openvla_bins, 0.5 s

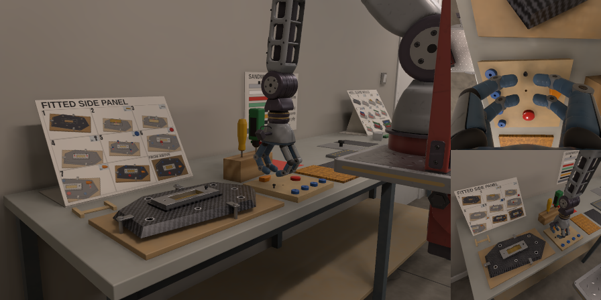R 146 70 1025, 0 98 18, -73 -13 67, 22, tips 18 -19 131, 18 19 131, -18 19 131, -18 -19 131. Camera 311, 0 -98 -18

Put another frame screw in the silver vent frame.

131 135 131 128 128 128 46 128 128 128 128 128 128 128 128 128 128 128 128
